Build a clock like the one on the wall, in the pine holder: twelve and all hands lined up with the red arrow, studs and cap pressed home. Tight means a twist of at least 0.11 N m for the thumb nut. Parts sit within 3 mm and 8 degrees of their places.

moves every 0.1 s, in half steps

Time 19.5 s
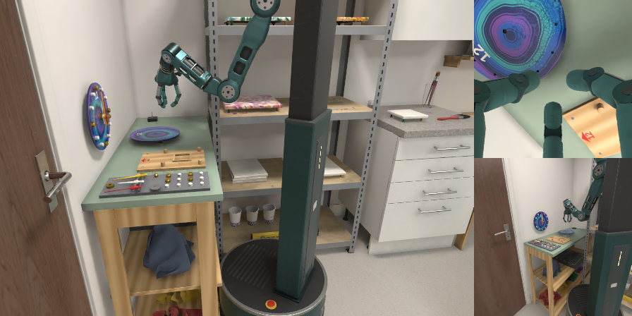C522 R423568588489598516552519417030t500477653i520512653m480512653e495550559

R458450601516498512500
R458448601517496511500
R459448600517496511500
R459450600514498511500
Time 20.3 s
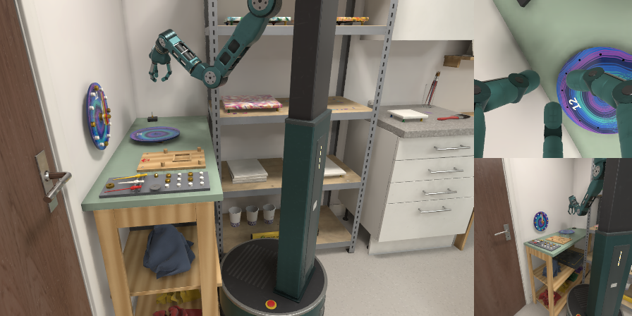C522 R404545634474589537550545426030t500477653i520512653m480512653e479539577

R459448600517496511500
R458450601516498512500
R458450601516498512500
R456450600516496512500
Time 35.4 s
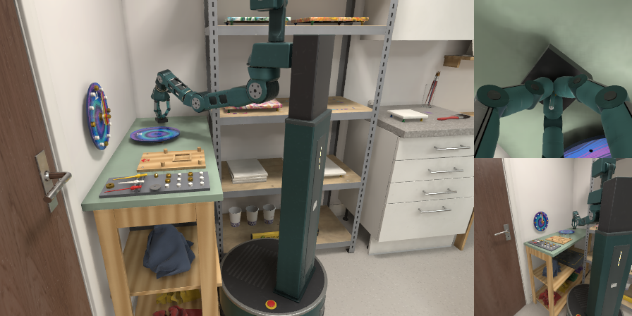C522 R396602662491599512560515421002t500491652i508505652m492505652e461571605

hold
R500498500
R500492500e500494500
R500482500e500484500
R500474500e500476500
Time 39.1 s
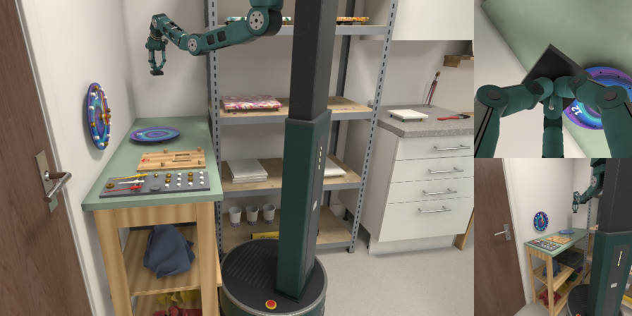C522 R395537662491599512560515421002t500491652i508505652m492505652e461507605

R501466498e501468498
R500466500e500466500
R500466500e500468500
R500468500e502470501
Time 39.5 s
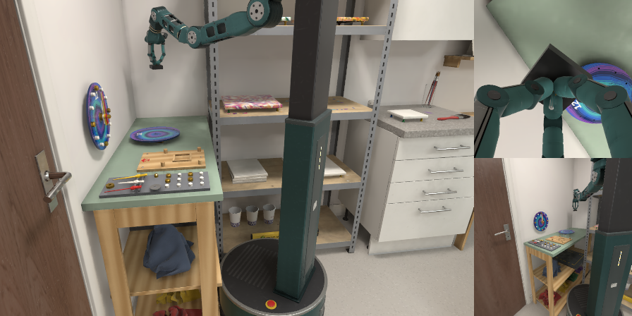C522 R396529662491599512560515421002t500491652i508505652m492505652e461500605

R500470500e503470500
R500468500e503468500
R500468500e501466498
R500470500e503468500
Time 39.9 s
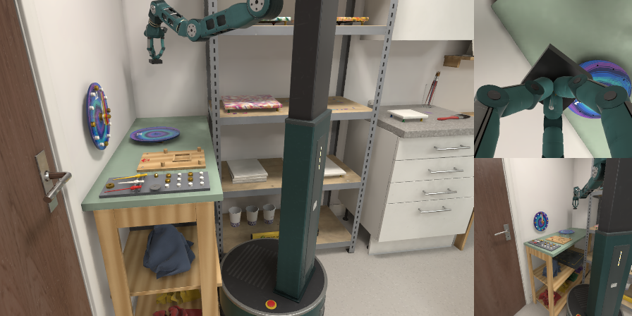C522 R396523662491599512560515421002t500491652i508505652m492505652e461493605

R500478500e504474498
R500486500e504484501
hold
hold
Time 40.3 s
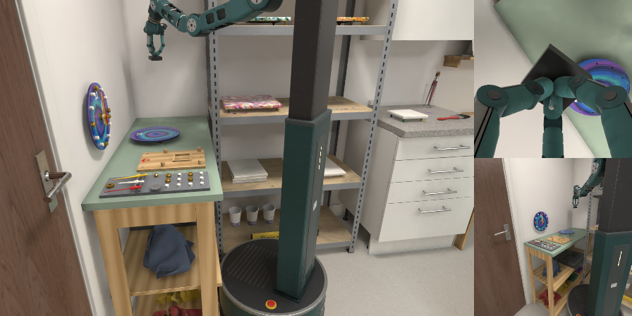C522 R396519662491599512560515421002t500491652i508505652m492505652e461489605

R498506486490506507500
R494514465479514514500
R492528441463524522500
R488538420449532531500
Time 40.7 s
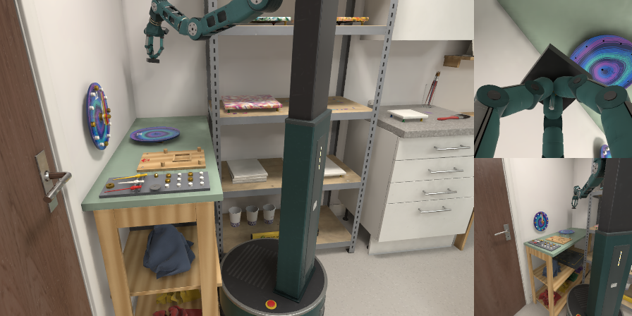C522 R394523654481598498550508414002t500491652i508505652m492505652e463494605

R487544412442538534500
R486546409440540530500t500514492i480490486m521489485
R488548407438542526500i480490486m521489485
R492550406436544521500i480490486m521489485
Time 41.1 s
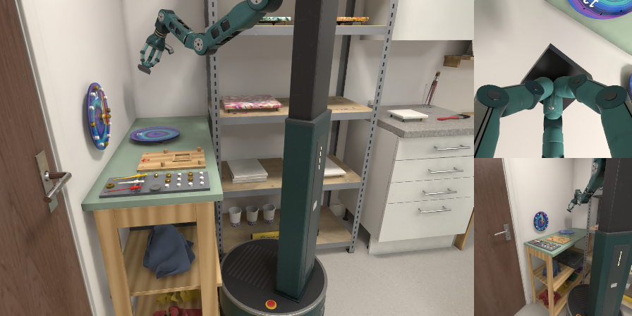C522 R390533634454582467523475406002t500491652i508505652m492505652e469510601

R494550405437546517500i480490486m520489485
R498548408437548513500i480490486m520489485
R502548408437548507500i480490487m520489486
R505550408436548501500i480490487m520489486
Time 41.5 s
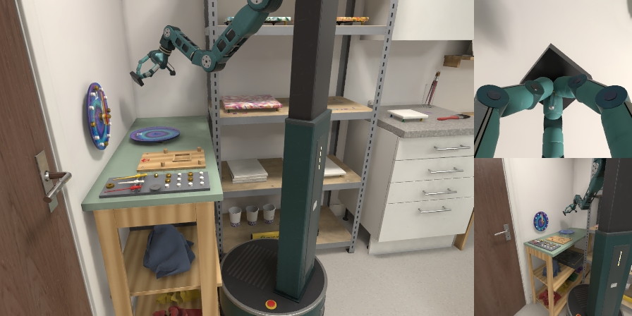C522 R389543613431557454496435425002t500491652i508505652m492505652e478526591

R511550410437550497500i480490487m520489486
R517548412439552494500i480490486m520489486
R521548413441552488500i480490486m520489486
R525548414442552484500i480490486m520489486
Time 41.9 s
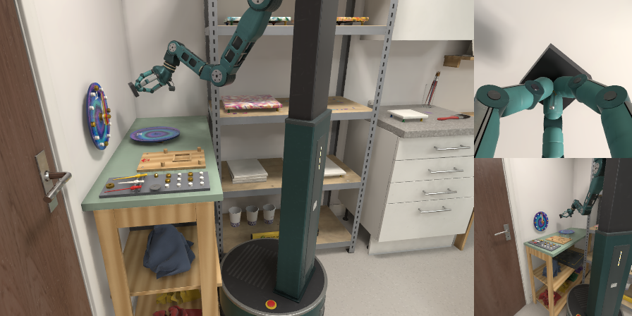C522 R392554593417540462471410468002t500491652i508505652m492505652e489539579

R530548417443552479500i480490486m520489486
R538548421445550473500i480490486m520489486
R544546423447550467500i480490486m520489486
R548546424449552464500i480490486m520489486
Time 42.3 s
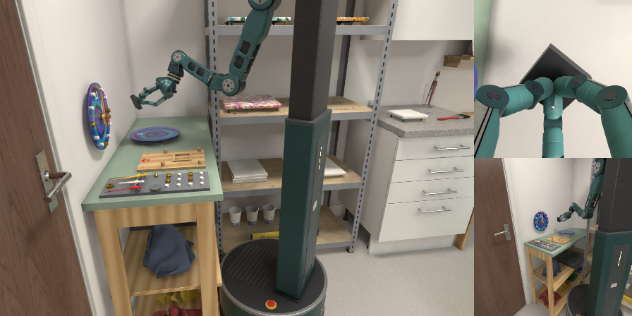C522 R400565575413545479451416522002t500491652i508505652m492505652e499546568

R553546427455550460500i480490486m520489486
R559546429457550454500i480490486m520489486
R563546430459550451500i480490486m520489486
R567548433464548448500i480490486m520489486
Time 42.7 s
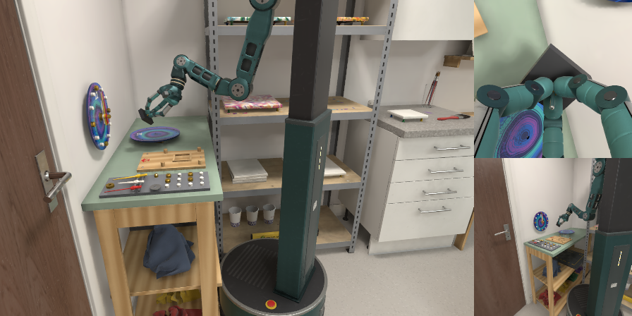C522 R413576559427568493445448566002t500491652i508505652m492505652e507549561

R570546435467546445500i480490486m520489486
R574546436469544441500i480490486m520489486
R577546438476542439500i480490486m520489486
R578546441480540437500i480490486m520489486
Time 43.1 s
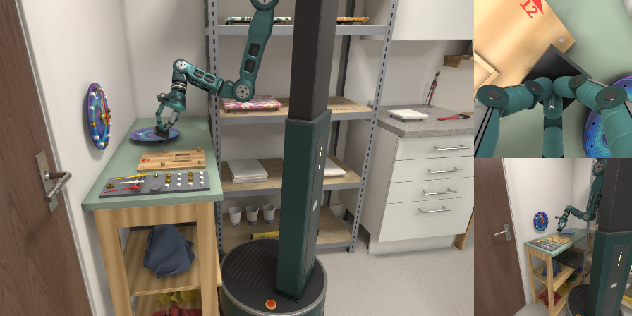C522 R431587545460592495458487590002t500491652i508505652m492505652e509550558

R575546444483538437500i480490486m520489486
R570544451488534440500i480490486m520489486
R548540466492522458500i480490486m520489486
R525534484496512479500i480490486m520489486
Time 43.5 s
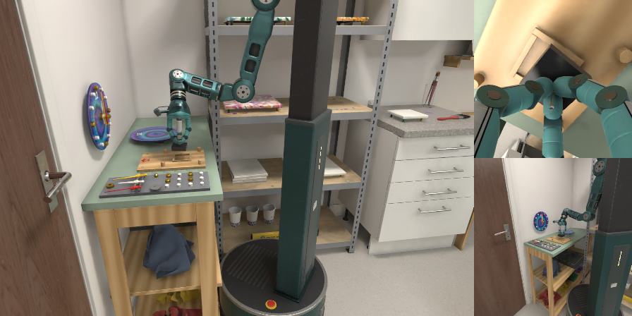C522 R446597534499600491480509598002t500491652i508505652m492505652e509550557

R509518494498504493500i480490486m520489486
Ri480490486m520489486
Ri480490486m520489486
Ri480490486m520489486
R500502500i480490486m520489486
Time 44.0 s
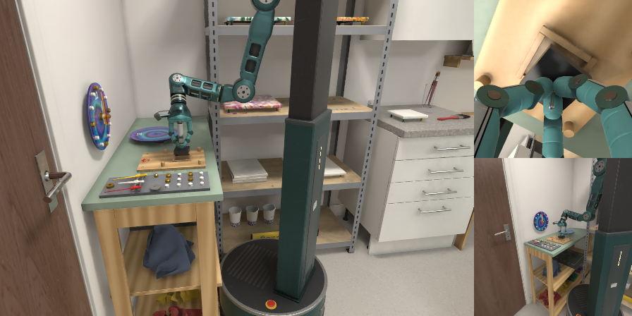C522 R447599533502599490482510598002t500491652i508505652m492505652e509550556

R500504497500494500500i480490486m520489486
R501508496502486501500i480490486m520489486
R499508494502482504500i480490486m520489486
R499508494500484503500i480490486m520490486
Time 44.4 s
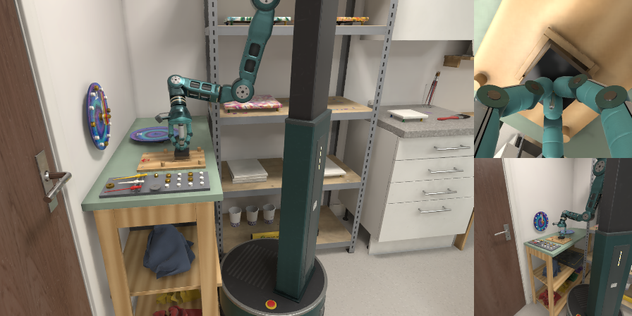C522 R447601532501600491472509596002t500491652i508505652m492505652e508550556

R500504497502490501500i480490486m520490486
Ri480490486m520490486
R500500500500500500500i480490486m520490486
Ri480490486m520490486
Ri480490486m520490486
R499504502i480490486m520490486
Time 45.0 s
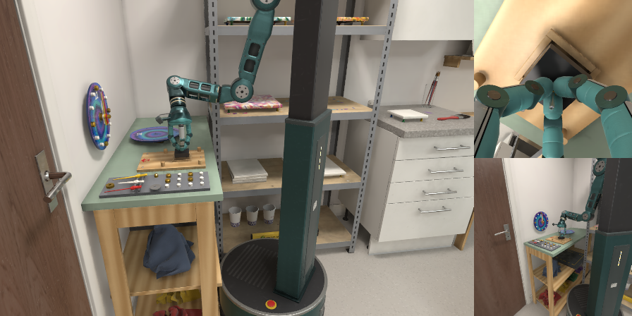C522 R447601532501600491470509595002t500491652i508505652m492505652e507549556

R500510500i480490486m520490486
R500514500i480490486m520490486
R500514500i480490486m520490486
R500510500i480490486m520490486
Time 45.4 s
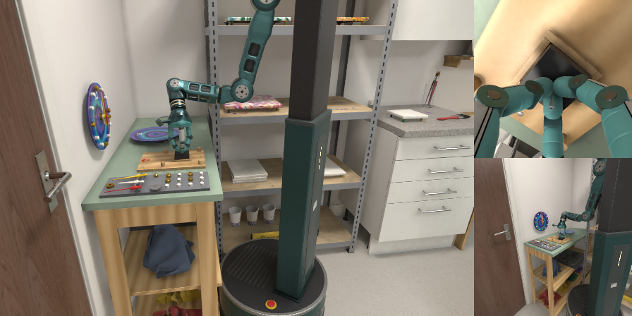C522 R447604532501600492470509595002t500491652i508505652m492505652e507549556

R500506500i480490486m520490486
R500504500i480490486m520490486
Ri480490486m520490486
Ri480490486m520490486
Ri480490486m520490486
Rt500511494i484492490m515492490
Rt500504498i495497497m505497497
Rt500499500i501500500m499500500
Rt500499500i501501500
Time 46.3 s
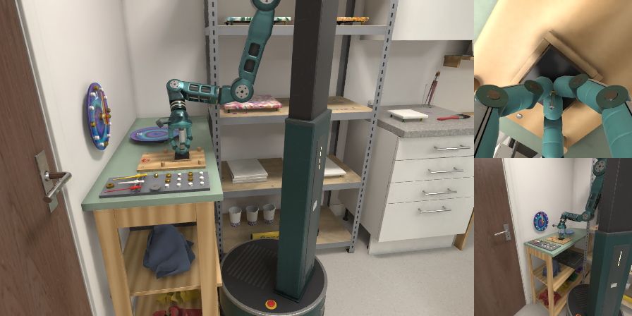C522 R447605532501600491470509595003t500491652i509505652m491505652e507549556

Rt500498500i501501500m499501500
Rt500498500i502501500m498501500
R500502500t500494500i505503500m495503500
Rt500490500i509505500m490506500
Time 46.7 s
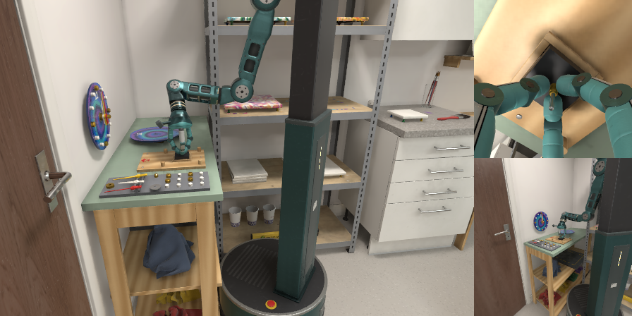C522 R447605532501600492470508595011t500486652i512507652m488507652e507549556

Rt500492500i510506500m489506500
Rt500495500i509505500m490506500
Ri507504500
Rm495503501
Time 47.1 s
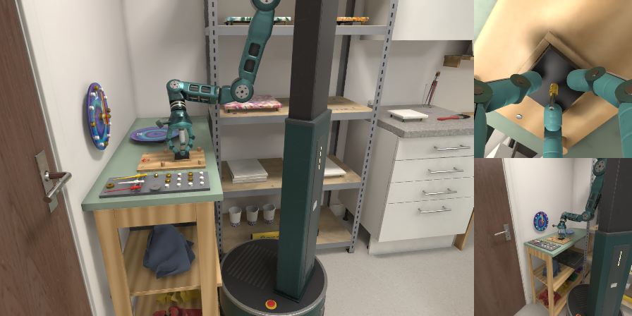C522 R447605532501600492470508595030t500479652i521512652m479512651e507549556

Ri502501501m498501501
Rm499501502
Ri499499501
Ri498499501m500500502
Ri497498500m501500501
Ri497498500
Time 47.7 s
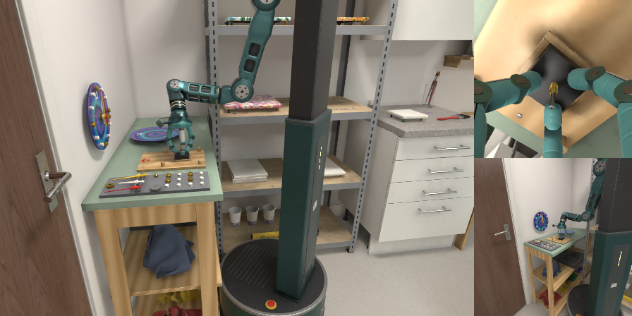C522 R447605532501600492470508595030t500479652i521512653m479512653e507549556

Rm501499501
hold
Rm502499501
hold
hold
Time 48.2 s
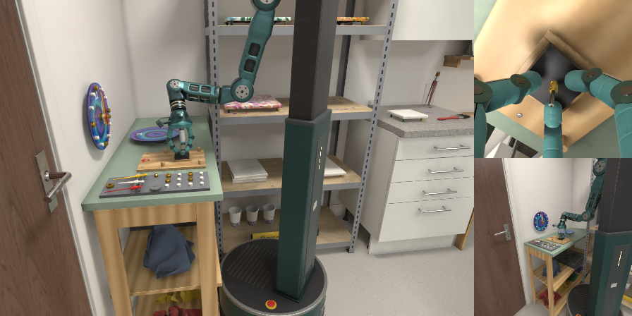C522 R447605532501600492470508595026t500479652i519511653m481511653e507549556

R498498499
R498488499
R500474500m500500499
R500462503500500503500
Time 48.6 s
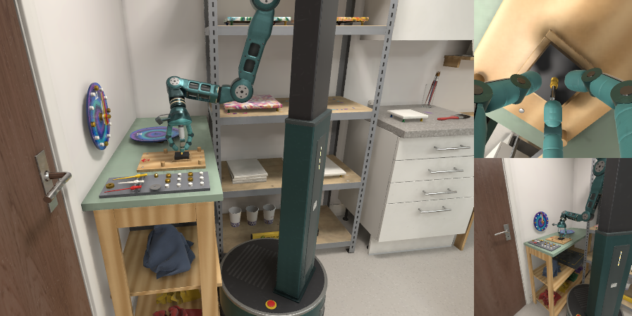C522 R447601532501600492470508595026t500479652i519511653m482511653e507549556

R499450517503496510500
R498448539507492520500
R495472572515484539500
R494502601524474554500
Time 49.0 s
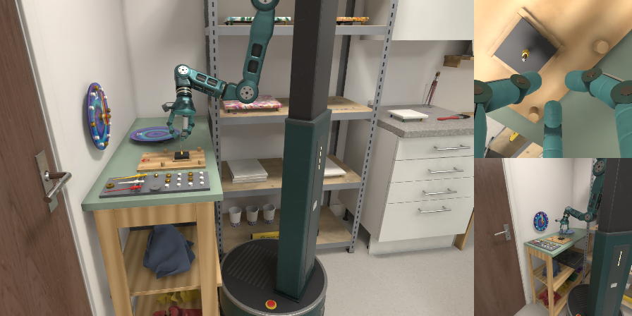C522 R446593541484599497463497593026t500479652i519511653m482511652e513551557

R494514614533466555500
R493516615540462550500
R490516616544456541500
R487518616549452532500
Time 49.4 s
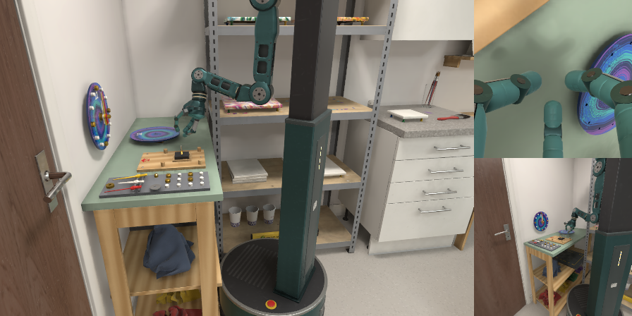C522 R443596570445582513445452569026t500479652i519511653m482511652e527552557

R487518616551448522500
R487520613550446513500
R485526602545452504500
R487534583535462497500
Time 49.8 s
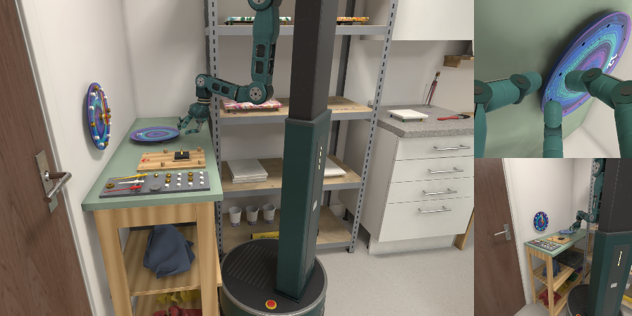C522 R440600593433572515432431525026t500479652i519511653m482511652e526552558

R488538549520478497500
R489538517508492499500
R494524501
hold
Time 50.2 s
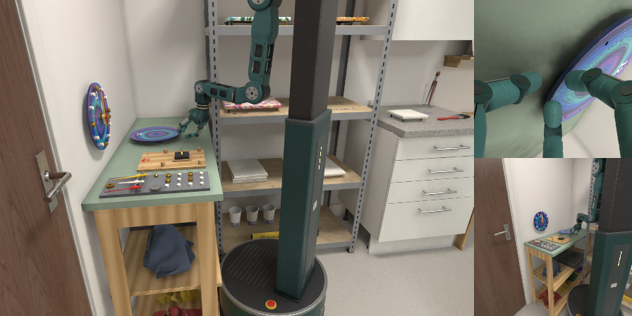C522 R438606597432572515430431516026t500479652i519511653m482511652e523552559

hold
hold
hold
Rt500508501i499499502m501500502
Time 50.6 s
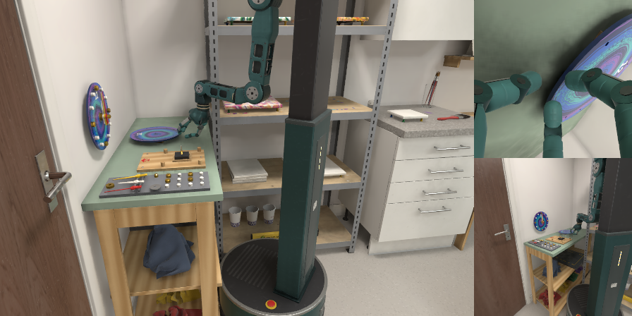C522 R438607597432572515430431516026t500479652i519511653m482511652e523552559

Rt500527498i498499505m502499505
Rt500545490i502501508m498501509
Rt500544485i498499507m502499507
Ri496498504m504498504
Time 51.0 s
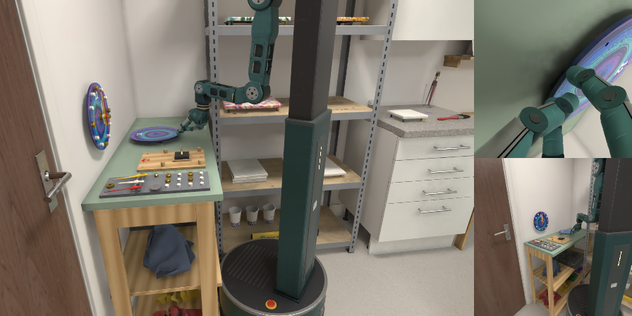C522 R438607597432572515430431516031t500524644i521512662m480512662e523552559

hold
Rt500505496i496498499m504498499
Rt500498501i495497496m506497496
Rt500488507i495497485m505497485
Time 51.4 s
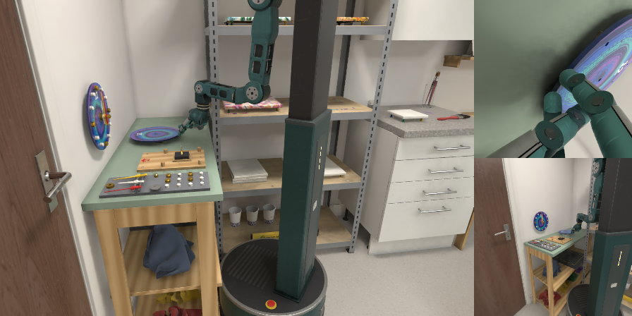C522 R438607597432572515430431516023t500531639i513507660m488507660e523552559

Rt500478512i497498466m504498466
Rt500471514i506503458m495503457
Rt500482508i509505467m490506467
Rt500481510
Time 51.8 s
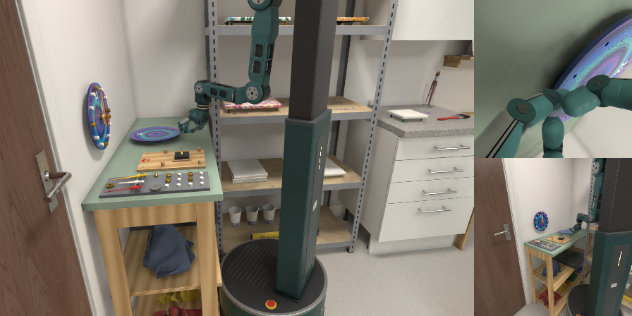C522 R438607597432572515430431516012t500507650i515509618m485509618e523552559

Rt500491504i503502494m497502494
Rt500494502i501501497m499501497
R499504502t500495502
R494518505t500497501
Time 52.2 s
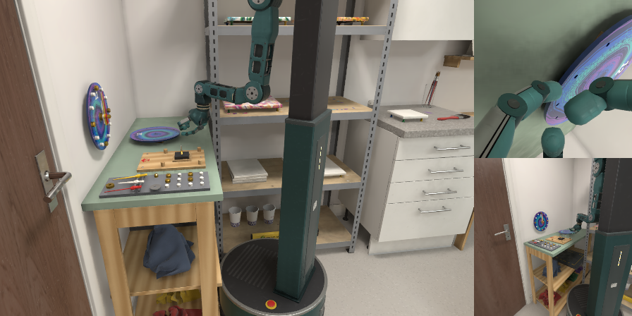C522 R438607597432572515430431516010t500500653i517510613m483510613e523552559

R486530509
R473530512
R462522514
R453512512
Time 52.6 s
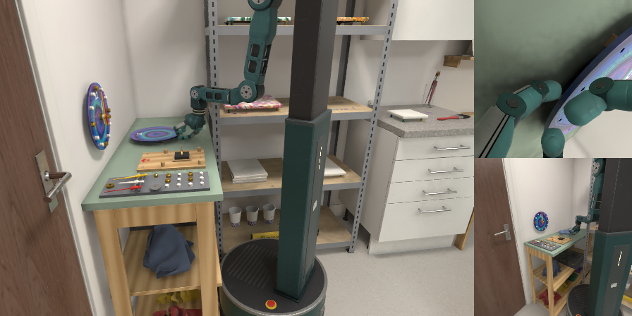C522 R431613600432572515430431516010t500501652i517510613m483510613e517551562

R449504511
R453502509500500503500
R458502508502500504500t500498501
R464500508502500504500
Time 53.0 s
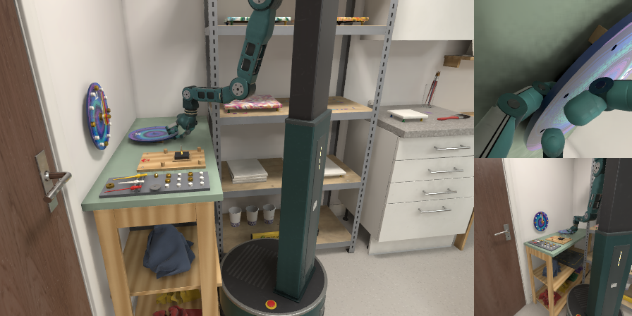C522 R422613602431571516431429515011t500502652i517510613m483510613e508549566

R470500507t500497501
R481500505500500503500
hold
Rt500497501
hold
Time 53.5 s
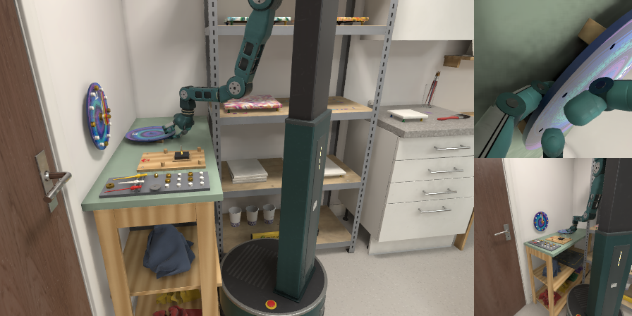C522 R418613603430570516432428515010t500501652i517510613m483510613e505548568

R497502500
R492502501t500497502
R482502504
R478504506t500497502
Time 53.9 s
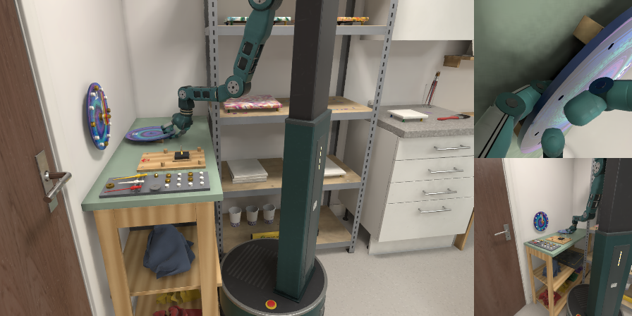C522 R416613603430569516432428515010t500500653i517510613m483510613e503547568

R479504504
R488502503
hold
hold
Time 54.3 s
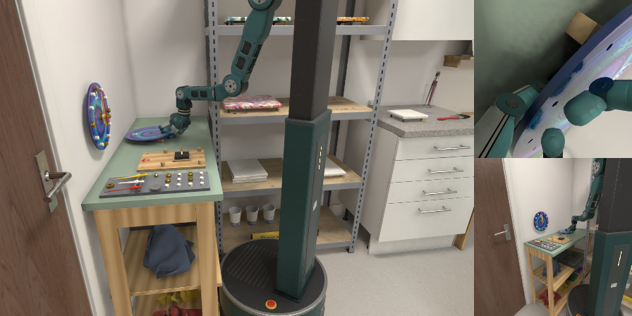C522 R414613604430570516432428515010t500500653i517510613m483510613e501546570

R500498500503500510500
R503494500504500521500
R504488498506500532500
R504480498509500544500t500499500
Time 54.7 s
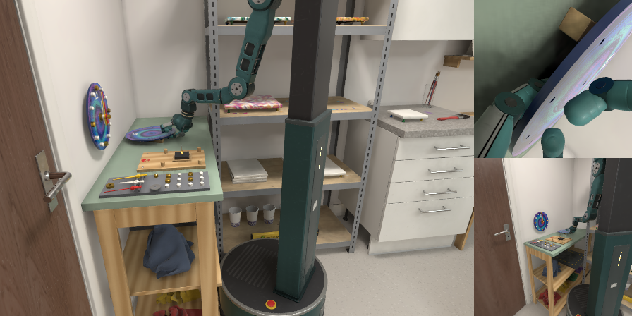C522 R414611604418555518446416512012t500497654i517510613m483510613e507549567

R507468498511500548500t500501499
R509458494510500546500
R513448480507500530500t500503499
R518440461505500516500
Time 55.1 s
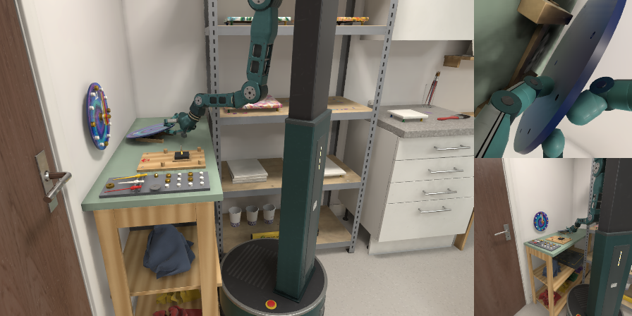C522 R416600601407530521471405507015t500493656i517510613m483510613e520552561

R517450432t500506497
R518468411t500508496
R520478402t500509495
R520480402
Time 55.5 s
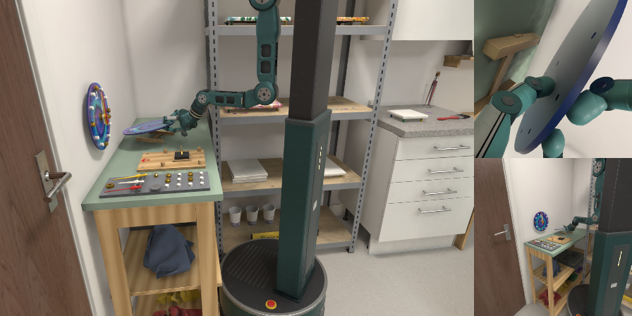C522 R420593581407529522472404506014t500494655i517510613m483510613e532552555

R526484404t500510495
R533486407t500511494
R541490410499498502500t500511494
R548492411t500512494
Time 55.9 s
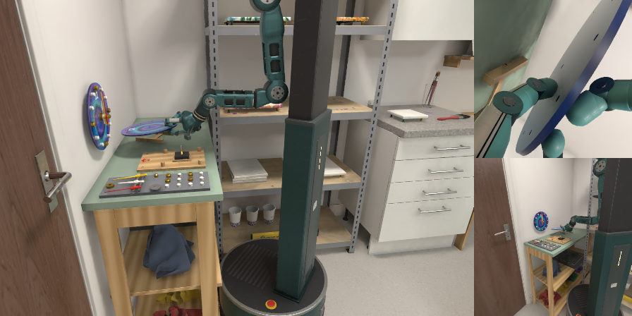C522 R428590561406528521472404506012t500496654i517510612m483510612e541551558

R557498415t500512493
R564502423t500512493
R569508429t500511494
R575512434
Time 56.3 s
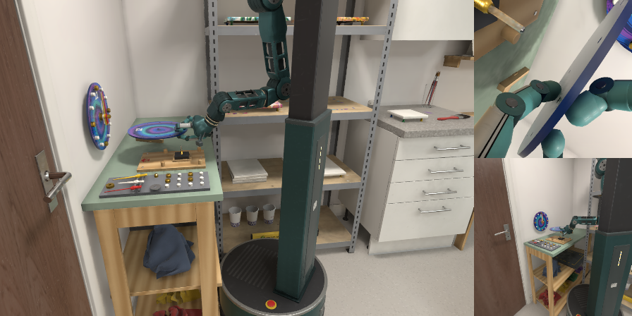C522 R440591545406528521473404506010t500500652i517510612m483510612e546549567

R580516441
R582518445t500509495m500500501
R584520449t500508495
R581520453
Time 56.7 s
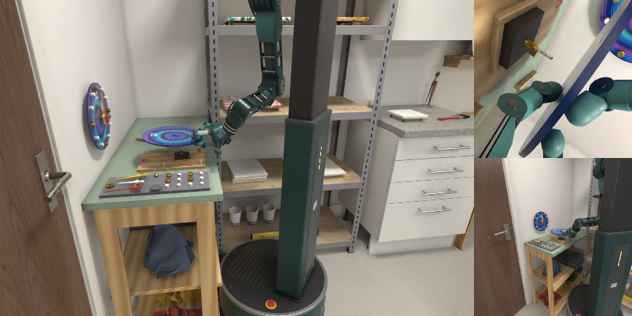C522 R461595532406528521473404506011t500502652i517510612m483510612e541548578

R557522468i500500501
R533520480t500507495
R514512491
hold
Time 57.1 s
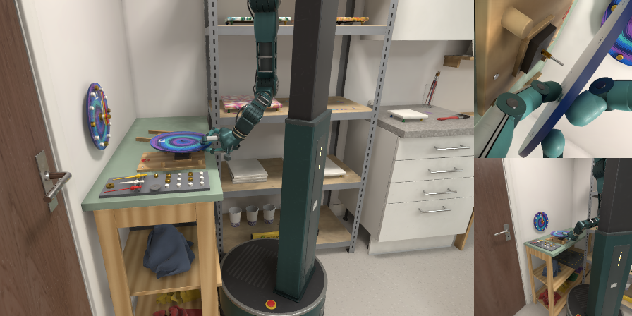C522 R467598528406528520473404506011t500501652i517510612m483510612e534549579

Rt500507496m500500502
hold
hold
R497508500500498497500i500500501
